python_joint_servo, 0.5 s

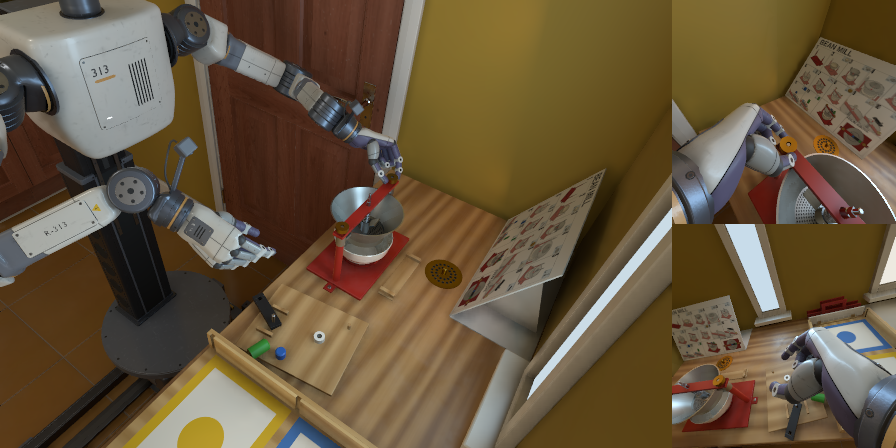R joints 56 50 -54 121 38 -60 104, 581 -97 1114, 26 72 -64, 94 -34 1, 25, tips 15 19 125, 15 74 125, 7 43 74, -10 40 66, -21 39 59. L joints 32 52 -34 113 12 -77 121, 628 331 1027, 65 -29 -70, -41 -91 -1, 11, tips 15 -28 124, 15 -65 125, 6 -43 73, -10 -41 65, -22 -39 58. Torso joints 759. Base. Camera 960 -500 1686, -36 63 -69, 83 55 8
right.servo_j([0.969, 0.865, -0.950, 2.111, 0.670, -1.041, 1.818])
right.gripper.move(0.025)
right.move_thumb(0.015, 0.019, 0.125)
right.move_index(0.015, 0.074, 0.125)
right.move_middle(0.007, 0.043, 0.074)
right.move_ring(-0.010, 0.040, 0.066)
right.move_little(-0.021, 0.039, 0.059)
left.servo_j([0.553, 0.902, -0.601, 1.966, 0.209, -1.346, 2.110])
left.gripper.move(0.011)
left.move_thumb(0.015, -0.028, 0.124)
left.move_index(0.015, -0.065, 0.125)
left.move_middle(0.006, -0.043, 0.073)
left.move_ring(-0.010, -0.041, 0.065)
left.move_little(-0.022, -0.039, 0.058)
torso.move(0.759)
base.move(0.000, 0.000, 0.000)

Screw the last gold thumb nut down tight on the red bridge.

right.servo_j([0.973, 0.863, -0.950, 2.109, 0.673, -1.043, 1.817])
right.move_thumb(0.014, 0.019, 0.125)
left.servo_j([0.547, 0.996, -0.602, 1.946, 0.349, -1.146, 2.003])
left.gripper.move(0.000)
left.move_thumb(0.020, -0.067, 0.105)
left.move_index(0.023, -0.027, 0.105)
left.move_middle(0.007, -0.043, 0.067)
left.move_ring(-0.010, -0.040, 0.059)
left.move_little(-0.021, -0.040, 0.054)
torso.move(0.757)
